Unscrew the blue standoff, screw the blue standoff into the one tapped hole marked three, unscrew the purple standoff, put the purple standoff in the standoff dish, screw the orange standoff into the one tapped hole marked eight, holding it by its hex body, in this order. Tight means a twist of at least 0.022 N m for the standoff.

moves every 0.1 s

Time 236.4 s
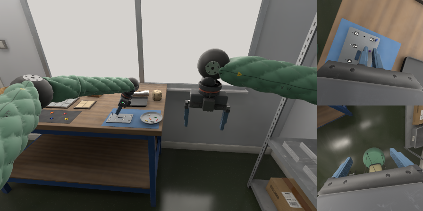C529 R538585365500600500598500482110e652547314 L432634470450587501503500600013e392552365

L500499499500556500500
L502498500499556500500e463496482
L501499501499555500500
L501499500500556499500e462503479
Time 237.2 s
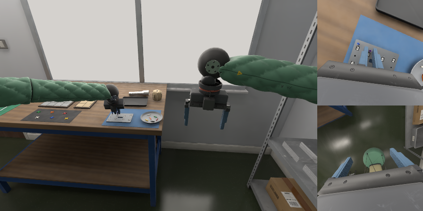C529 R539584366500600500598500482110e653547315 L433633471500587550600501500013e360546347

R501499499 L501498500500535499500e492514496
L500499499500534499500
L501498498500534499500
L501498498500533500500
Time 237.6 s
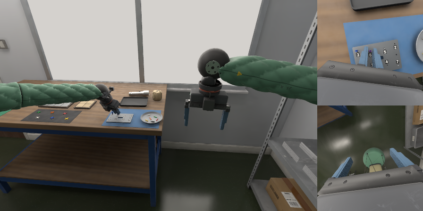C529 R539585366500600500598500482110e653547315 L433634471525587543587500451013e354552343

L503497499500533500500e505532506
Re497503503 L503498498500534500500e508543507
L501499498500537500500e514550510
L501499498500539500500e523549515
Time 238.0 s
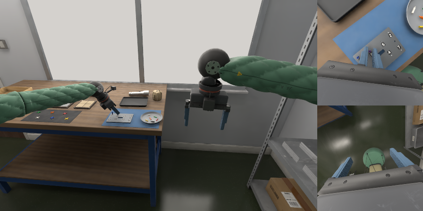C529 R539585366500600500598500482110e653547315 L434633471542587526552500415013e354566343

L501499498500541499500e532544519
L501499497500544499500
L502499497501547500500
L502497497501549500500
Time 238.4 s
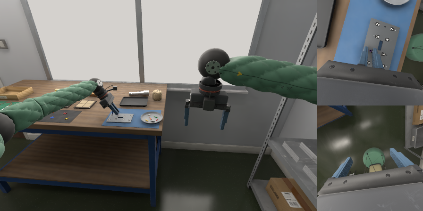C529 R539585366500600500598500482110e653547315 L434634470550586495490500400013e367578351

L501497497500548501487
L501496498500533501500e555495529
L502496498500513501500
L498496498
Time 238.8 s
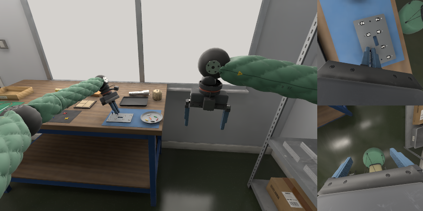C529 R539584365500600500598500481110e652547314 L433634469543586473446500416004e381576360

L501496499501498501500
L502497500501480501500e492500497
L501498499500461501500
L498497499500451500500e459503476
